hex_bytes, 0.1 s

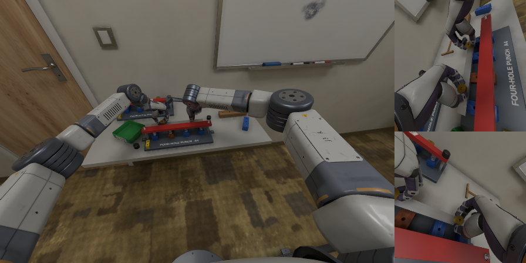R -30 461 586, 0 100 0, 2 0 100, 18, tips 16 30 124, 24 63 125, 5 63 125, -10 40 62, -21 40 56. L -189 461 562, -1 100 0, -74 -1 -68, 19, tips 15 -30 124, 24 -64 125, 5 -63 124, -10 -40 63, -21 -39 56. Base. Head -9 44. Camera 517, 0 69 72, 100 0 0

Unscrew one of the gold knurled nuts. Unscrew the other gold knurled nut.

8008008008007F7600F717F17E18188008008007FB81280A8017FF7EA7FB8017EC8018067FF80E80D5E1F687F980C8108008008008008008008008008008017F37F5800800800800800
